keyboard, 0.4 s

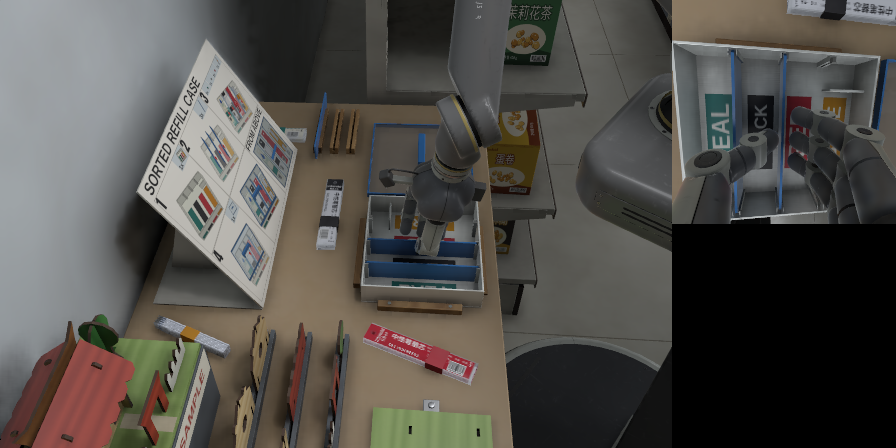R 115 840 790, -17 98 13, 12 -11 99, 11, tips 0 -18 175, 30 16 178, 0 16 178, -30 16 178. Base. Camera 894, -3 71 70, 100 4 0

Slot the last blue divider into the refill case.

> a28 r42 w59 k3 e14 j6
